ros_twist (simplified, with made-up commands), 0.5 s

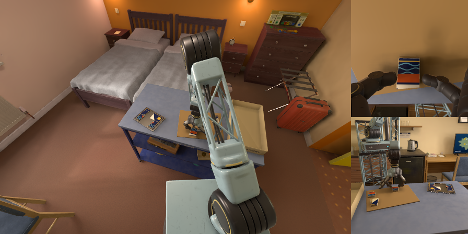R 625 31 875, -1 -3 -100, -35 -94 3, 49, tips 0 -37 158, 30 122 160, 0 35 161, -30 125 157. Base. Camera 16 201 1800, 63 -2 -78, -3 -100 0

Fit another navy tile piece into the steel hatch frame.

twist: {linear: {x: -0.001, y: 0.003, z: -0.024}, angular: {x: 0.00, y: 0.00, z: 0.00}}
gripper: {position: 0.049}
thumb: {thumb_x: 0.000, thumb_y: 0.000, thumb_z: 0.000}
index: {index_x: 0.000, index_y: 0.000, index_z: 0.000}
middle: {middle_x: 0.000, middle_y: 0.000, middle_z: 0.000}
ring: {ring_x: 0.000, ring_y: 0.000, ring_z: 0.000}
cmd_vel: {linear: {x: 0.000, y: 0.000}, angular: {z: 0.000}}
